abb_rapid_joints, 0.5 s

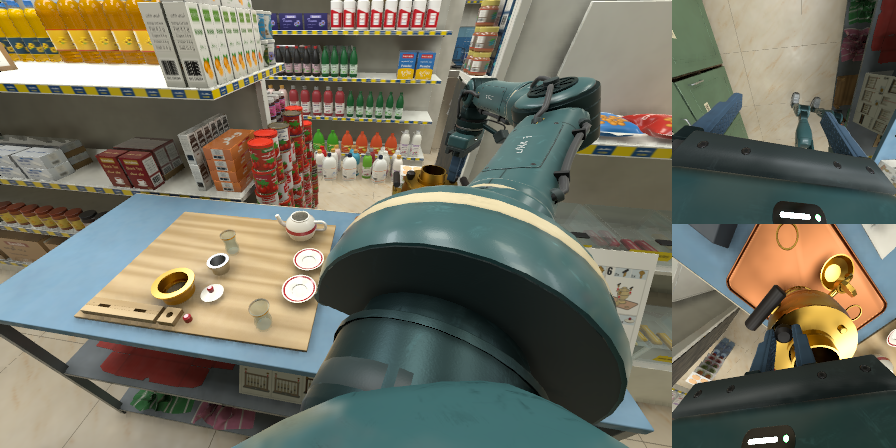R joints 52 113 -78 45 -64 83 130, 68 -808 1053, 0 -1 -100, 30 95 -1, 24. L joints -35 126 35 95 118 -84 24, 452 370 1133, 0 0 -100, 0 -100 0, 110. Torso joints 443. Base. Head -63 38. Camera 69 -76 1384, 36 -70 -61, -89 -46 0
T_ROB_R: MoveAbsJ [52.2,113.0,-78.3,45.2,-63.5,83.1,129.6], vmax, fine, tool0;
T_ROB_R: g_MoveTo 23.6;
T_ROB_L: MoveAbsJ [-34.5,125.7,35.4,94.5,118.5,-83.5,23.8], vmax, fine, tool0;
T_ROB_L: g_MoveTo 110.0;
Set_torso [442.9];
Set_base [0.0,0.0,0.0];
Set_head [-62.9,38.0];

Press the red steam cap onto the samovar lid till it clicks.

T_ROB_R: MoveAbsJ [52.0,112.9,-78.0,45.0,-63.6,83.2,129.5], vmax, fine, tool0;
T_ROB_R: g_MoveTo 38.6;
Set_base [0.1,0.0,0.0];
Set_head [-62.8,38.0];
